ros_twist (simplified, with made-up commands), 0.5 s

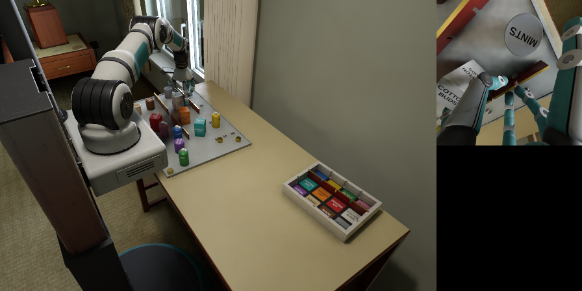R 540 534 41, 0 0 -100, 100 -5 0, 20, tips 0 -18 147, 113 -36 129, 10 15 147, -11 14 147, -113 -36 129. Base. Camera -45 -661 799, 43 64 -64, 83 -55 0

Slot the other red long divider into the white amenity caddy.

twist: {linear: {x: 0.000, y: -0.001, z: -0.002}, angular: {x: 0.00, y: 0.00, z: 0.00}}
gripper: {position: 0.014}
thumb: {thumb_x: 0.000, thumb_y: 0.013, thumb_z: 0.000}
index: {index_x: 0.000, index_y: 0.000, index_z: -0.002}
middle: {middle_x: -0.004, middle_y: -0.007, middle_z: 0.001}
ring: {ring_x: 0.007, ring_y: -0.007, ring_z: 0.001}
little: {little_x: 0.000, little_y: 0.000, little_z: -0.002}
cmd_vel: {linear: {x: 0.000, y: 0.000}, angular: {z: 0.000}}
